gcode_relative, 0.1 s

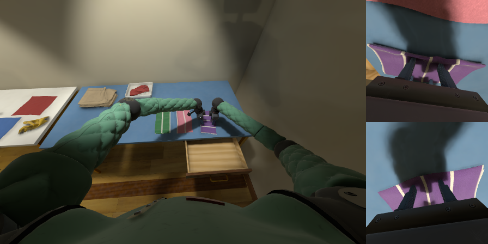R 796 -312 818, 0 0 -100, -100 9 0, 56. L 805 -222 820, -3 -34 -94, 100 -9 0, 56. Base. Camera 142 -10 1667, 61 -4 -79, -6 -100 0

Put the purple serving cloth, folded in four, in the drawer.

T1 G91 G1 X0.0 Y0.0 Z-2.4
T2 G91 G1 X-0.5 Y0.0 Z-2.6
